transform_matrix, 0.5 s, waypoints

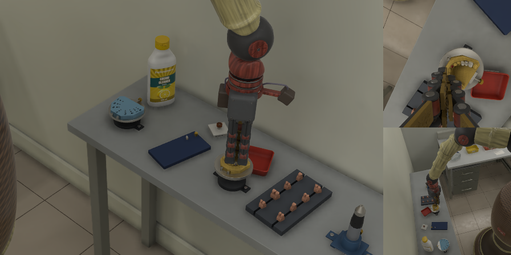R 383 -498 98, 1 -1 -100, 98 18 1, 0. Camera -582 -682 947, 75 22 -63, 32 -95 5
matrix: -0.179 0.984 0.008 0.383 0.984 0.179 -0.005 -0.498 -0.007 0.007 -1.000 0.098; gripper: 0.000

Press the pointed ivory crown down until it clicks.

matrix: -0.179 0.984 0.006 0.384 0.984 0.179 -0.001 -0.497 -0.002 0.005 -1.000 0.090
